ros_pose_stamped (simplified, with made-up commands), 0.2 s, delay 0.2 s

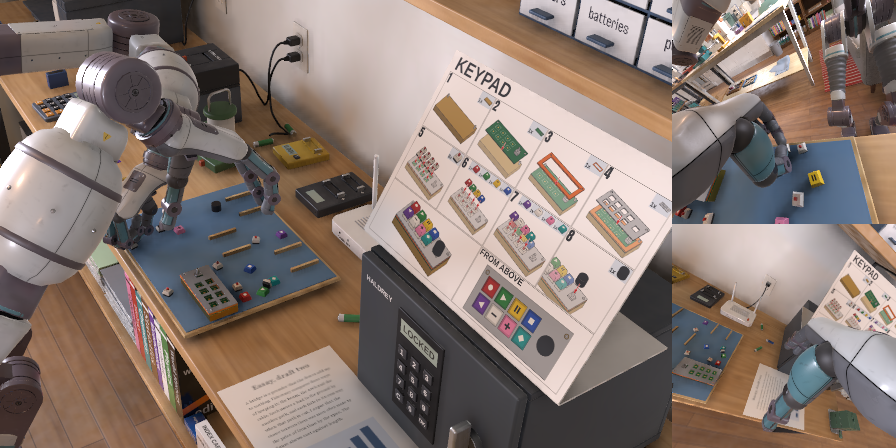R 498 -546 340, 0 0 -100, 100 0 0, 119, tips 21 -14 152, 30 130 154, 6 130 155. L 426 -159 33, -1 0 -100, 84 54 -1, 0, tips 24 -48 132, 28 -67 135, 9 -54 84. Camera 243 -1536 1018, 34 75 -57, 92 -40 1
right_pose: {position: {x: 0.4980, y: -0.5457, z: 0.3398}, orientation: {x: -0.707, y: -0.707, z: 0.000, w: 0.000}}
right_gripper: {position: 0.1190}
right_thumb: {thumb_x: 0.0213, thumb_y: -0.0135, thumb_z: 0.1519}
right_index: {index_x: 0.0300, index_y: 0.1296, index_z: 0.1536}
right_middle: {middle_x: 0.0057, middle_y: 0.1302, middle_z: 0.1545}
left_pose: {position: {x: 0.4255, y: -0.1588, z: 0.0329}, orientation: {x: -0.481, y: -0.877, z: 0.001, w: 0.005}}
left_gripper: {position: 0.0000}
left_thumb: {thumb_x: 0.0242, thumb_y: -0.0485, thumb_z: 0.1324}
left_index: {index_x: 0.0279, index_y: -0.0674, index_z: 0.1345}
left_middle: {middle_x: 0.0088, middle_y: -0.0544, middle_z: 0.0842}

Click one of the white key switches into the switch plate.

right_pose: {position: {x: 0.4981, y: -0.5456, z: 0.3398}, orientation: {x: -0.707, y: -0.707, z: 0.000, w: 0.000}}
left_pose: {position: {x: 0.4369, y: -0.1795, z: 0.0429}, orientation: {x: -0.495, y: -0.869, z: 0.001, w: 0.005}}
left_thumb: {thumb_x: 0.0242, thumb_y: -0.0515, thumb_z: 0.1314}
left_index: {index_x: 0.0279, index_y: -0.0645, index_z: 0.1335}
left_middle: {middle_x: 0.0088, middle_y: -0.0554, middle_z: 0.0812}
